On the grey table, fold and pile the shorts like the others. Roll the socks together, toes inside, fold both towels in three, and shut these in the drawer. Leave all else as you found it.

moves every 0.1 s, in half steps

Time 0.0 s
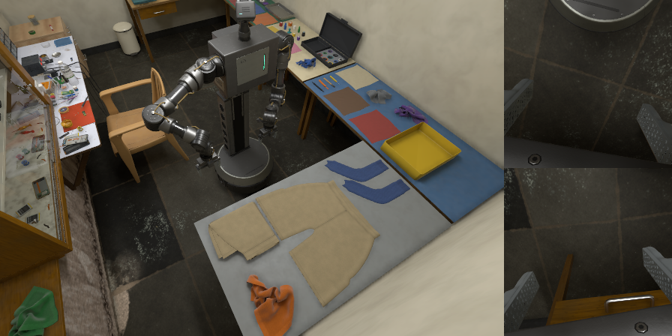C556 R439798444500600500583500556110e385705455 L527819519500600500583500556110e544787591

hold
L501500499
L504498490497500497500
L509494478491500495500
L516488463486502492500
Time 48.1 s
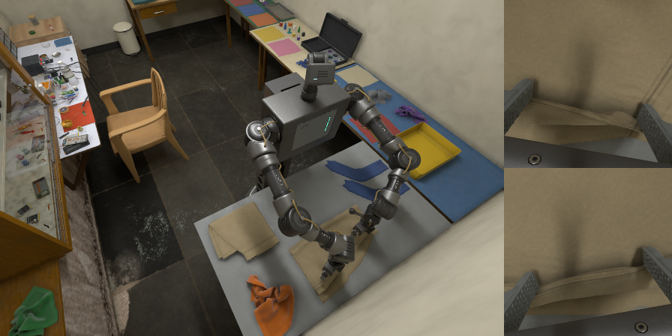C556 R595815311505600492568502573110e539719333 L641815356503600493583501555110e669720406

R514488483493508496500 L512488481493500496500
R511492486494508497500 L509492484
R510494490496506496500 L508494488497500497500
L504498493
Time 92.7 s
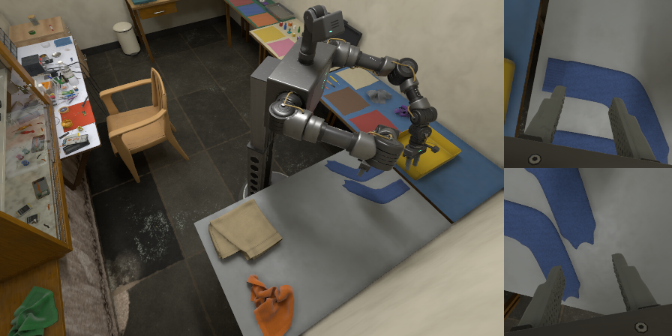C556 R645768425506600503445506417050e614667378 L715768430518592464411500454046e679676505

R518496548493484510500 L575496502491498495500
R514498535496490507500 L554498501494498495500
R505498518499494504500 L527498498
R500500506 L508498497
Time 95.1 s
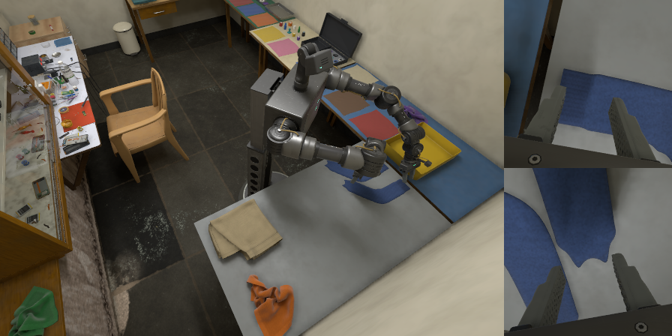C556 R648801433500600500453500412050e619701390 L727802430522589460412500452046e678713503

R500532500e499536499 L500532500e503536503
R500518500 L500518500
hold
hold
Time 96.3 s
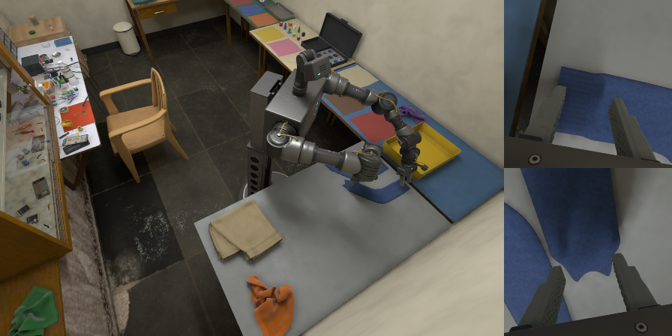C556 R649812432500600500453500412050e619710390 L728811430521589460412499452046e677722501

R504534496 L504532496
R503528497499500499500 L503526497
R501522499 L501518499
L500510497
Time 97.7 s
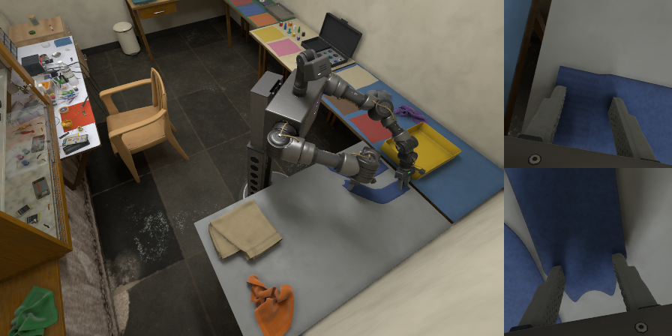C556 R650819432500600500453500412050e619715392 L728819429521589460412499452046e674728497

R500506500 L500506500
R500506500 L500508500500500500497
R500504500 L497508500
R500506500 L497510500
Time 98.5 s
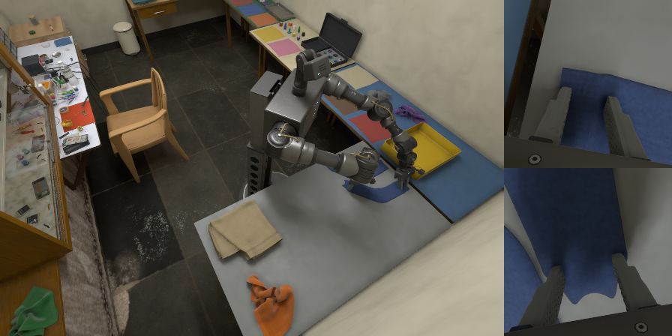C556 R649820432501600500453500412050e619716392 L728819429522589460412500452036e673729497

hold
hold
hold
R501504499500500500490 L499508501501500501490
R501506499500500500490 L499508501501500501490
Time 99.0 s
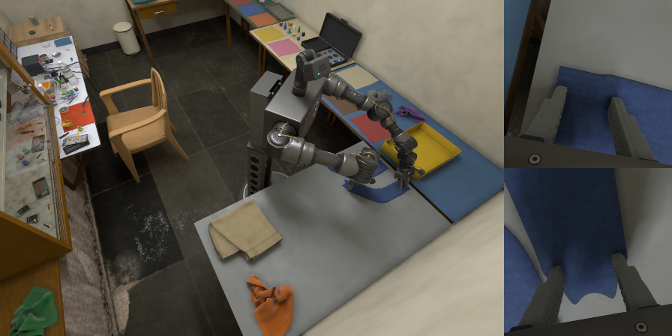C556 R649820432501600500453500412050e619716392 L728819429522589460412500452045e673729496

R500506500500500500490 L499508501501500501490
R499504499499500501490 L499510501499500501490
R499504499500500503490 L499508501499500501490
R501506499501500501490 L499508501501500501490
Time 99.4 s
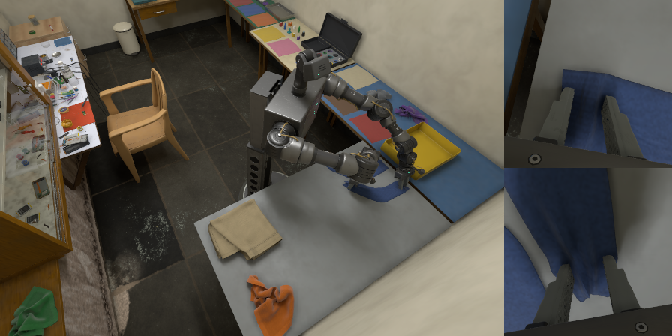C556 R649820432500600500453500412031e619716392 L728819429522589459412500452025e673729497

R501506499500500500490 L499510501501500501490
R501506499500500500490 L497508500501500501490
R499506499500500500490 L497508500501500501490
R500506500500500500490 L499510501501500501490
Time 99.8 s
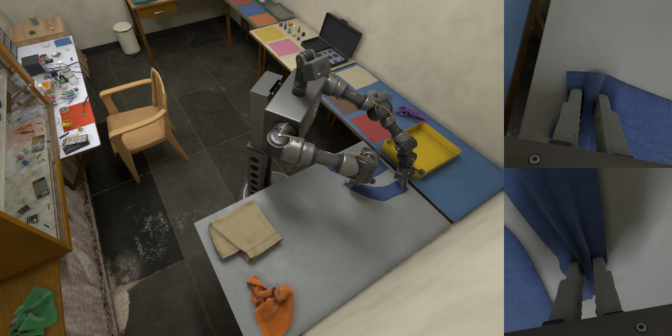C556 R649820432501600500453500412011e619716392 L728819429522589460412500452015e673729496

R499504499500500500494 L499508501501500501492
R501506499499500501494 L499508501500500500492
R501506499 L500508500500500500493
L500508500501500501495
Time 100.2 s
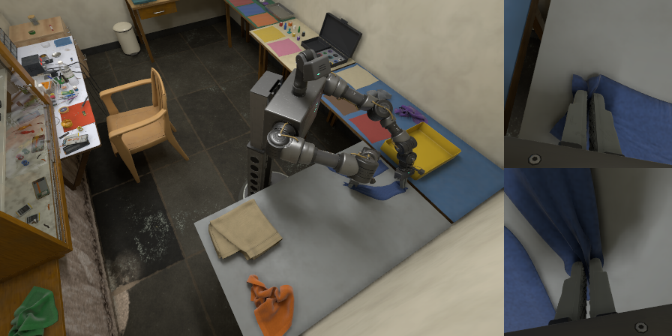C556 R649820432500600499453499412006e619716392 L728819429522589460412500452005e674729497

hold
R500506497501500501490
L499510501
R501504499500500500500
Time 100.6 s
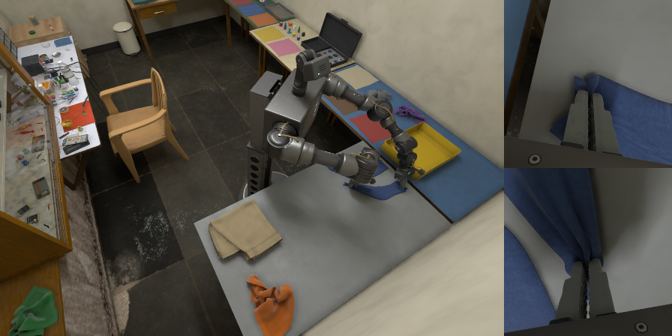C556 R649820432500600500453500412005e619716392 L728819429522589460412500452003e673729496

R501506499 L499508501
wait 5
L499510501
hold
hold
hold
L499508501
hold
hold
hold
R500492500 L499498501
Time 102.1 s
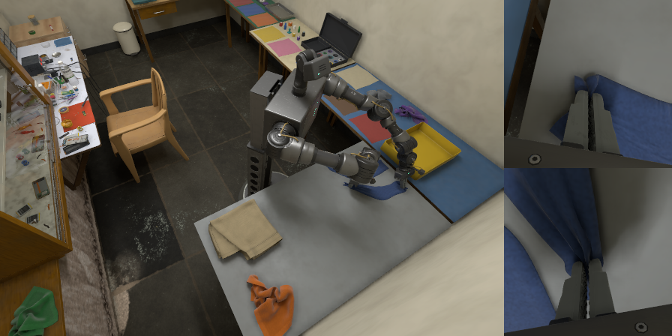C556 R649820432500600500453500412005e619716392 L728819429522589460412500452003e673729496

R499478499 L499486501
R500460500 L497466500
R497448500 L493448499
R496442502 L490444499
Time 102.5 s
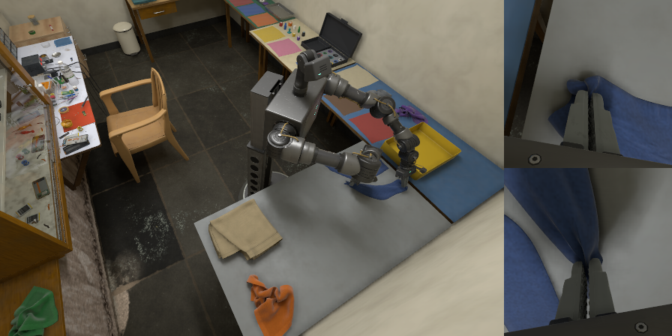C556 R650815432500600500453500412005e619711390 L728815429522589460412500452003e676724499

R494442503501500501500 L490444499500502500500
R496444502 L487448499
R496446502 L486448498
R490446502 L482446499
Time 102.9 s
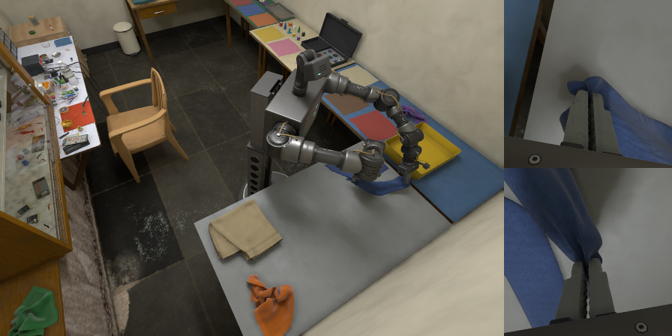C556 R649804432500600500453500412005e618703388 L725804428521589460412500453003e679715504

R483444503 L477444501
R476444505 L472444504
R473446505 L469446504
R469452507 L466452504
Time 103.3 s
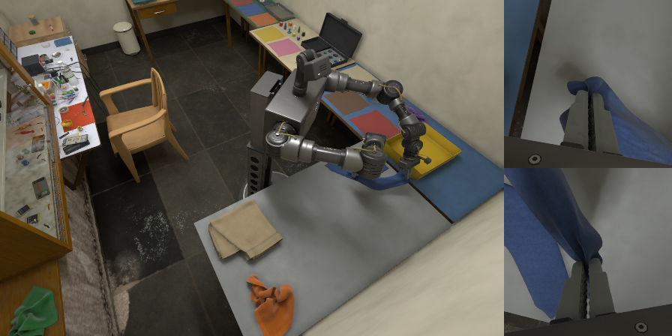C556 R644791433500600500453500412005e616695385 L720792429522589460412500452003e681707509

R465460508e491464492 L462460505
R462472511 L461470510
R459480514 L458480513
R454486520 L452484516
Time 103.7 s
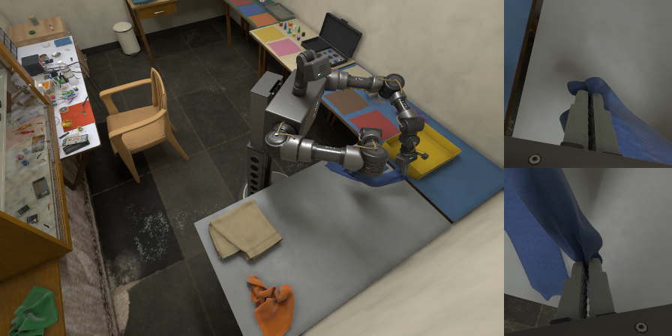C556 R637784435500600500453500412005e615690384 L712785430522589460412500453003e682702514

R451490523 L450490519
R457494523 L455494518
R467496518 L467498515
R480498509 L480500509
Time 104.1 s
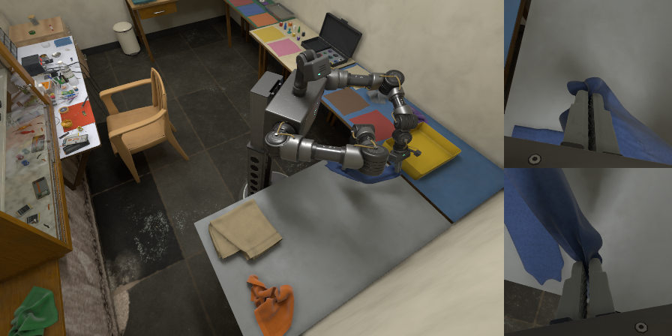C556 R628783439500600500453500412005e615689385 L703783434521589460412500453003e682701519

hold
hold
hold
hold
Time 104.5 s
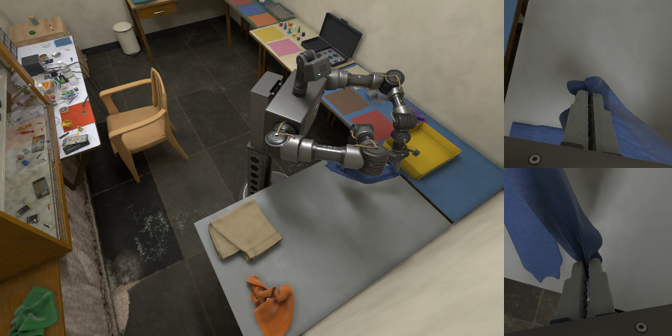C556 R627783439500600500453500412005e615689385 L702783434521589460412500453003e682700520

hold
hold
R500506506 L499504504
R500514511 L499510510
R501524520 L501518517
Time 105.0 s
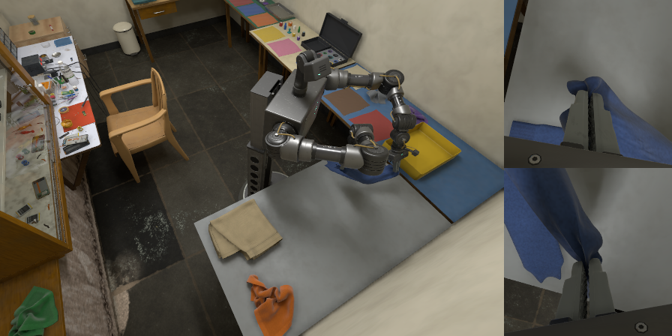C556 R628785441500600500453500412005e616690386 L702785435521589460412500453003e683701520

R502528527 L502524524
R502530530 L501528528
R501530531 L500530530
R501530531 L501528531e502512527
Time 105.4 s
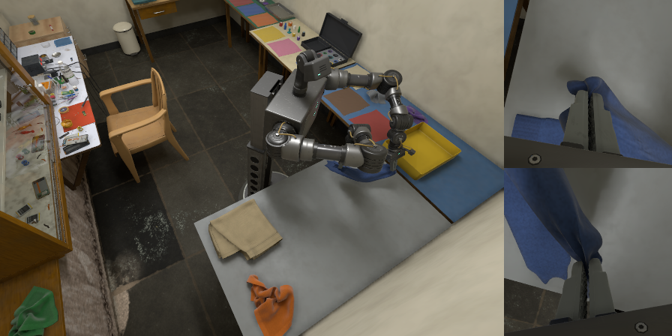C556 R628791447500600500453500412005e618695392 L702790441521589460412500453003e683704525

R501526531 L501528531e504512525
R501522525 L502522527e504510523
R501516520 L501518520e502512518
L500508511e502502510
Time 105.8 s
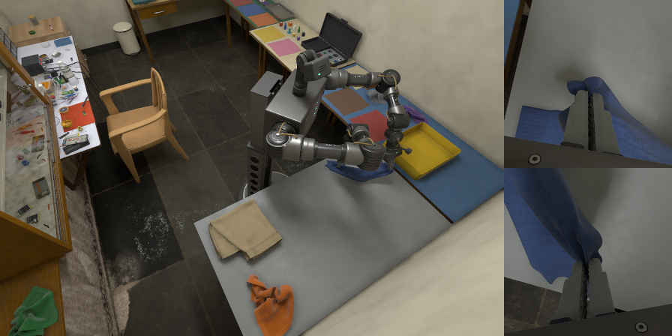C556 R628795451500600500453500412005e620699397 L703794446521589460412500453003e683707529

R500502503
hold
hold
hold
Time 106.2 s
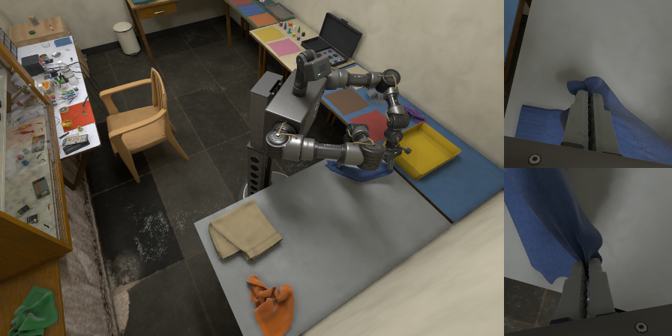C556 R628795452500600500453500412005e620700397 L703795446521589460412500453003e683706530

hold
L500500500
R500500497 L501500496 B499500501
R503500494 L503500491 B498500503
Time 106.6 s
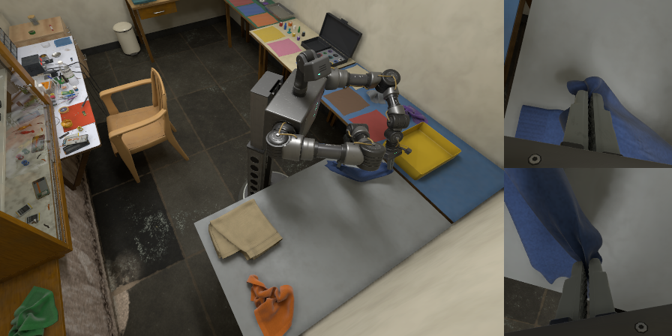C556 R628795452500600500453500412005e620700397 L703795446521589460412500453003e683706530

R504500493 L505500489 B496500507
R507500490500502500500 L508500486 B495500510
R510498487 L511498480499502499500 B493500512
R512498481500504500500 L512498470499504499500 B491500514
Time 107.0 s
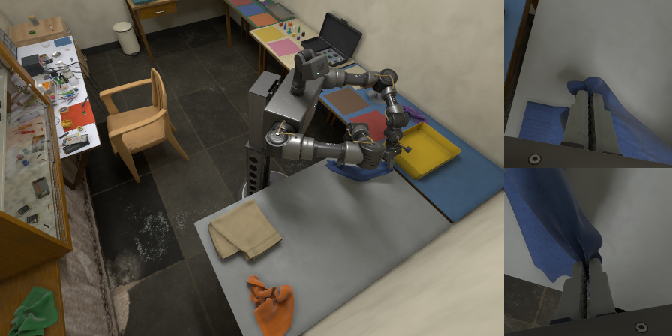C556 R629795453500600500454500411005e620700399 L704795448522589460413500451003e680707531

R515500475500506500500 L512498461500506500500 B489500517
R515500470500506500500 L513498457500506500500 B488500519
R516500468499506499500 L513498452500506500500 B488500520
R517500464499508499500 L515500446500508500500 B487500521
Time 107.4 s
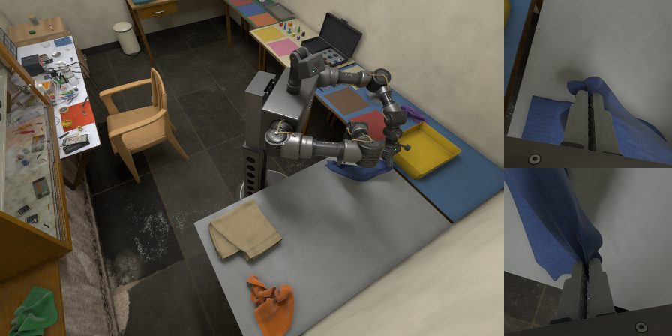C556 R629795455500600500456500410005e619699401 L704795451523589461414500449003e672708533

R517500461500508500500 L516500439500508500500 B486500522
R517500458500508500500 L516500436499508499500 B486500523
R517500458500508500500 L515500434499508499500 B486500523
R517500458500510500500 L515500434500510500500 B486500523
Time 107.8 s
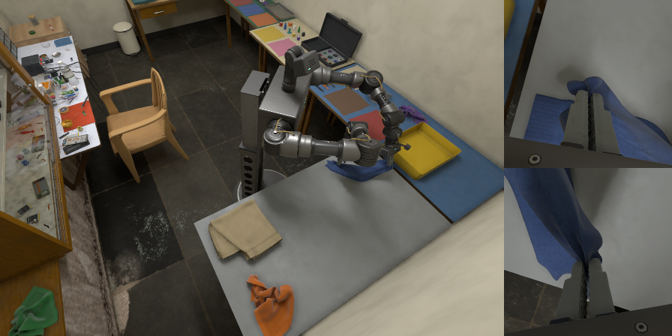C556 R629795455500600500456500410005e618699402 L704795452523589461414500449003e662709531

R514500459500510500500e492490468 L513500433500510500500 B486500522
R514498459500510500500e490492464 L512498435500510500500 B487500521
R511498459500508500500e490494464 L509498435499508499500 B488500519
R510500460500508500500 L509500437500508500500 B489500518
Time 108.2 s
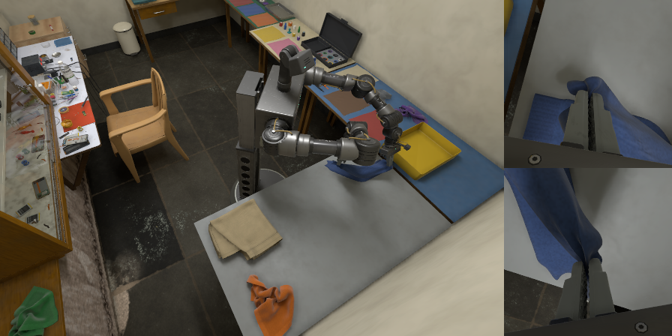C556 R629795455500600500456500410005e617698403 L704795452523589460414499449003e651712525

R510498463500508500500 L508498442500508500500 B491500516
R508502469500508500500 L505502447501508499500 B492500513
R505500472500508500500 L504500452500506497500 B493500510
R501500476500506500500 L500498459500506500500 B495500507
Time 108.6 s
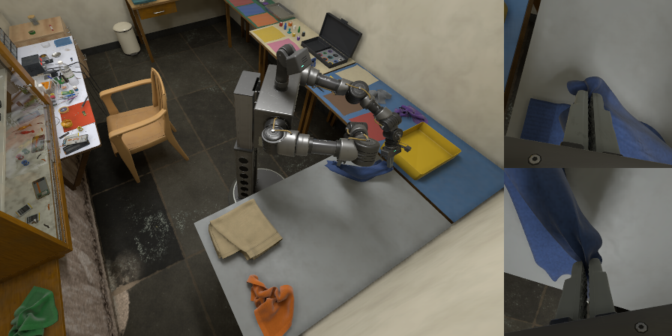C556 R629795454500600500454500411005e615698402 L704795449522589460413500451003e641714516

R499498480500504500500 L499498469500504500500 B497500505
R498500484500504500500 L498502476500504500500
R497500489 L498502482
R497500492 L497500486500502500500
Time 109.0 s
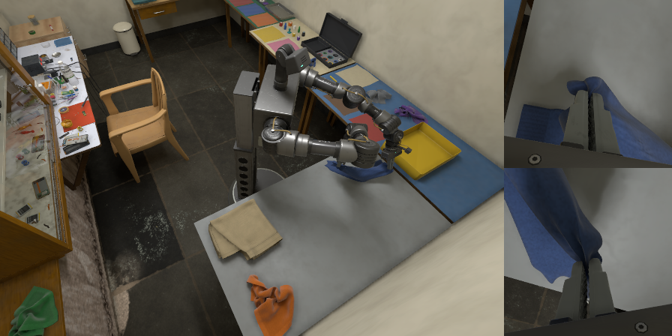C556 R628795452500600500453500412005e615698399 L703795447522589460412500452003e637717509

R498500496
L497498494
R500500500
hold
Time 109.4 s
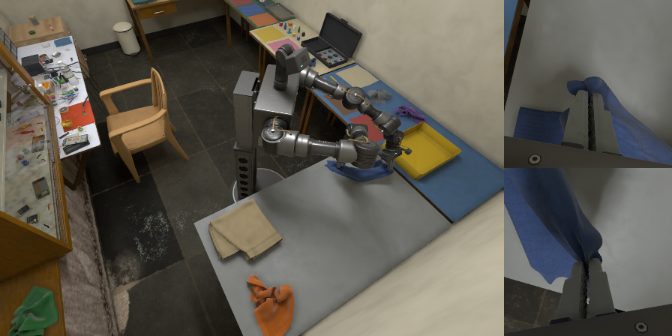C556 R628795451500600500453500412005e614698399 L702795445521589460412500453003e636717507

L501500501
hold
L500500503
hold
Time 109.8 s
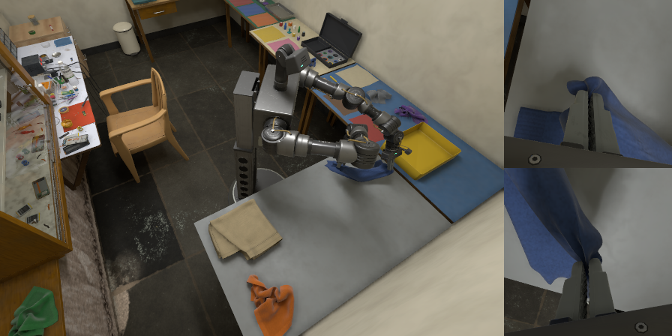C556 R628795451500600500453500412005e614698399 L703795445521589460412500453003e636717507

L500498500
hold
hold
hold
R500506506 L500506506
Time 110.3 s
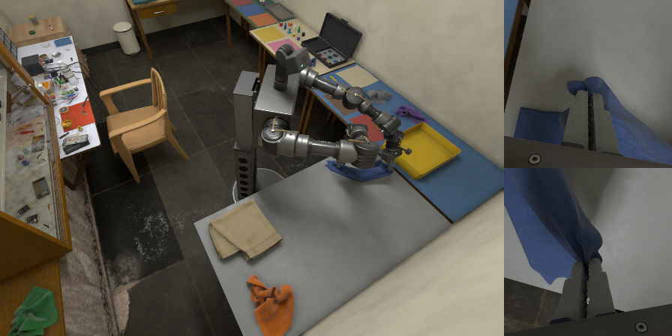C556 R628795451500600500453500412005e614698399 L703795445521589460412500453003e636717507

R500512514 L500512514
R502520521 L501522523
R502526527 L502528530
R501530528 L501532531
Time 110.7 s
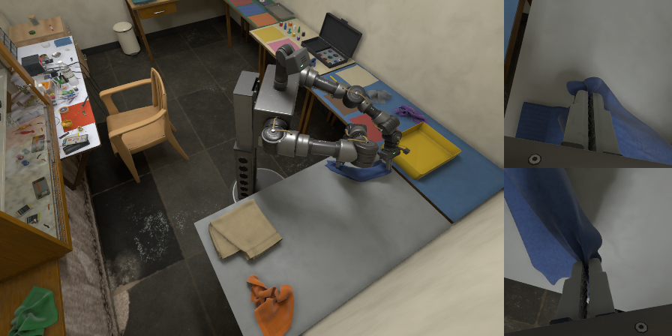C556 R628798454500600500453500412005e616701402 L703798448521589460412500453003e638718512

R501532528 L504532531
R501532528 L501532528
R499532527 L501532528
R501532525 L501532528
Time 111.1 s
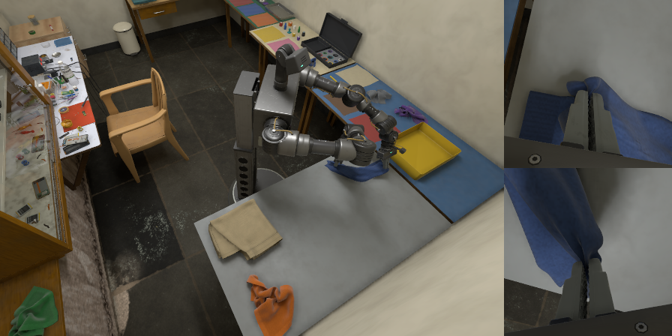C556 R628805460500600500453500412005e617707408 L703805455521589460412500453003e640721518

R501532525 L501534528
R501534525 L501536525
R501534525 L502534524
R501530520 L501528520
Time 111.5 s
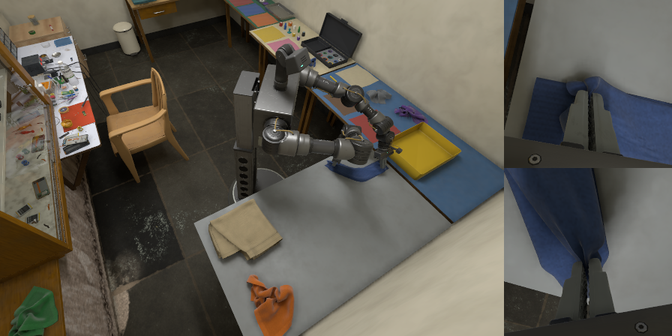C556 R629812466500600500453500412005e617712414 L703812460521589460412500453003e640726522

R500520514 L500520514
R502510507 L500510508
R500504503
hold
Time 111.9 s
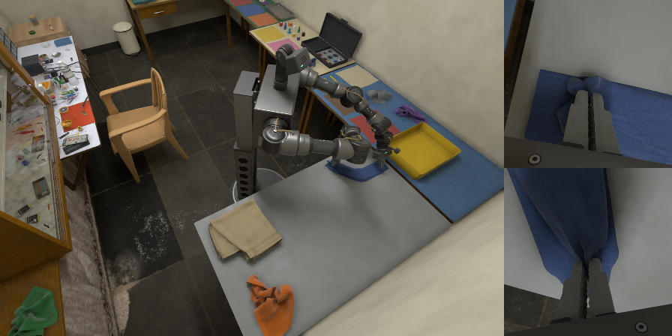C556 R629815467500600500453500412005e618715416 L704815462521589460412500453003e640727523

hold
hold
R499502501 L500504503
R499506504 L502506504
R497510509 L503510508500498500500
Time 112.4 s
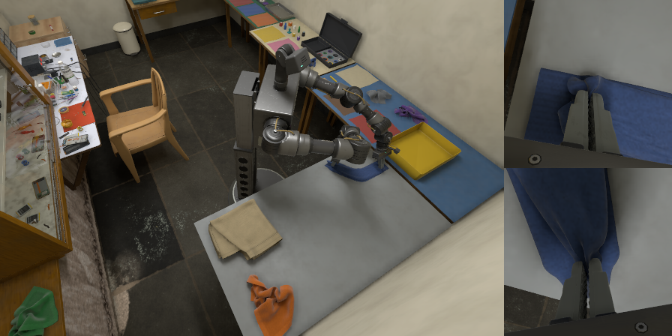C556 R629816468500600500453500412005e618715416 L704816463521589460412500453003e640728523

R498512511 L505512510
R499512510 L503512511
R499508507 L503508508501500499500
R500504503
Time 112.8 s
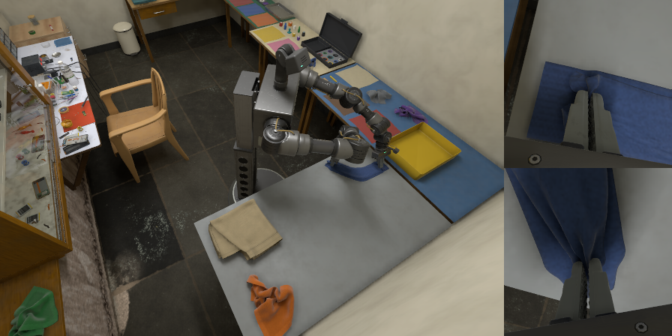C556 R628818470500600500453500412005e617717418 L704818464522589460412500452003e640729523

hold
hold
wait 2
R500500500499500499540 L504500504500500500540
R500500500499500499540 L510500507500500500540
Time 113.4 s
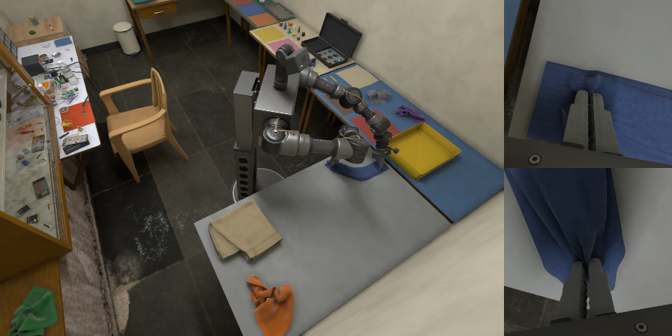C556 R628818470500600500453500412005e617717419 L705818465522589461412501452003e640729523

R499500501500500500540 L513500510500500500540
R500500500500500500540 L512500508500500500540
R500500500500500500534 L513500507500500500530
L511500505
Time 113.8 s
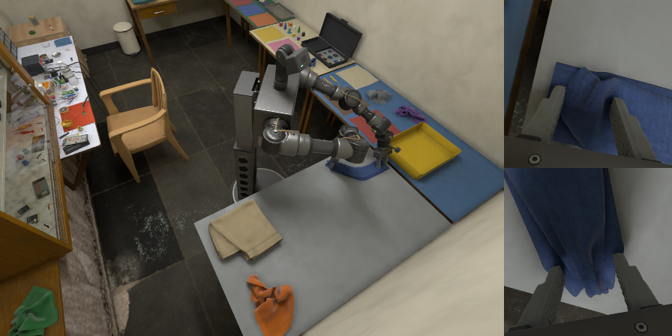C556 R628818470500600500453500412057e617717419 L708818467522589461412500452049e639731521

L507494504
L503490503
hold
hold
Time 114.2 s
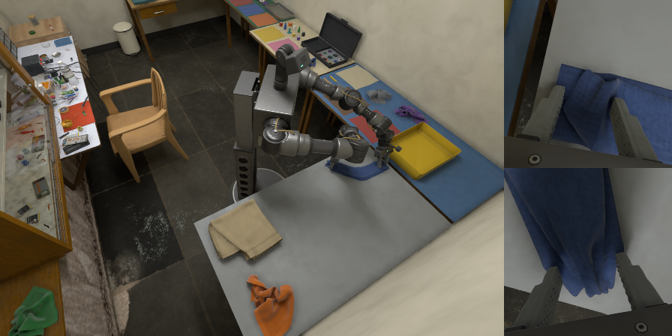C556 R628818470500600500453500412057e617717419 L708817467522589461412501452049e639731520

hold
L497484500500500500517
L497464500
L494442503
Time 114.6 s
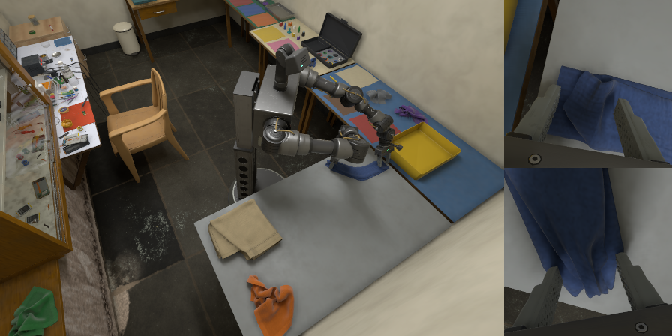C556 R628818470500600500453500412057e617717419 L708812467522589461412501452064e640727523

L487434505499502501500
L483432503496510502500
L477438504494518500500
L469446504493524499500
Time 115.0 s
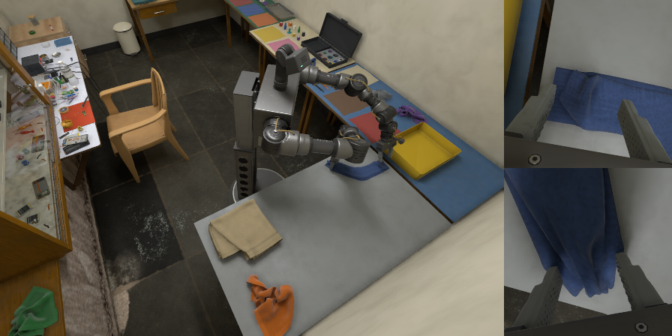C556 R628818470500600500453500412057e617717419 L704799468519588457409500459066e645716534

L459450503491526497500
L448454503490528499500
L439456503490528499500
L434462503490530499500
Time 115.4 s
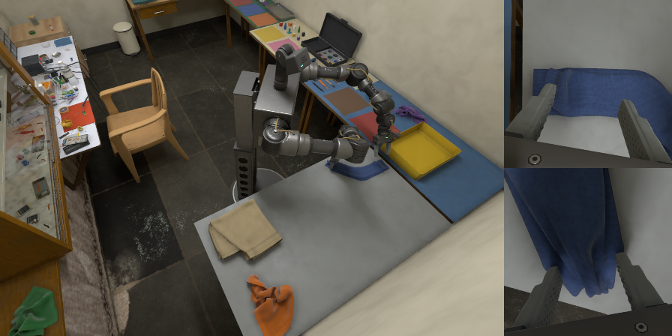C556 R628818470500600500453500412057e617717419 L694790468512585448403499477066e647709547

L428468504491528497500
L436478503493524499500
L448486503494518500500
L470494502
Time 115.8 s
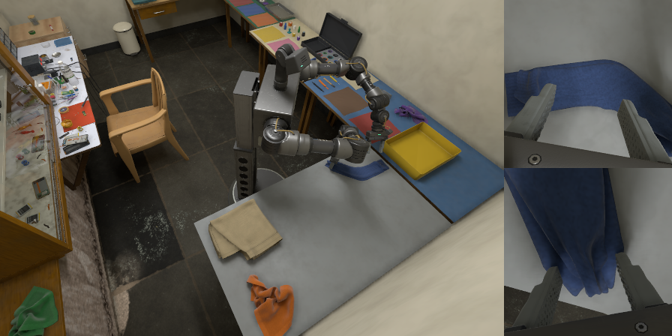C556 R628818470500600500453500412057e617717419 L682786469505582443400500492066e647705557

hold
hold
hold
R504504498
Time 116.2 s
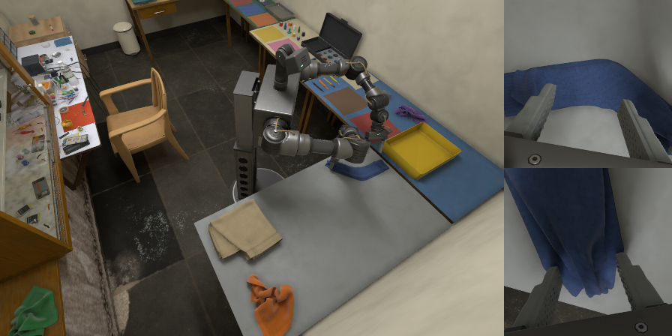C556 R628818470500600500453500412057e617717419 L681786469504582443400500492066e647705558

R507508498
hold
R501502499501500501500
hold
